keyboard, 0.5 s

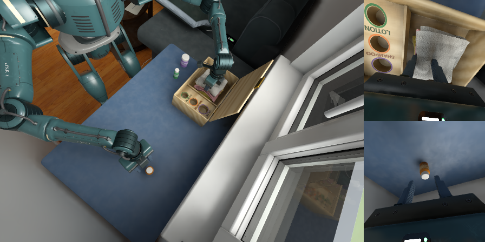R -35 710 57, 23 95 -22, 71 0 71, 51. L 268 734 462, 5 100 8, 60 -10 79, 38. Base. Camera 1576, 16 93 33, 99 -17 0

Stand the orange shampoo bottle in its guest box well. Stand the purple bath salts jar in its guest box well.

L> a4 r34 s3 k3 j2 z8
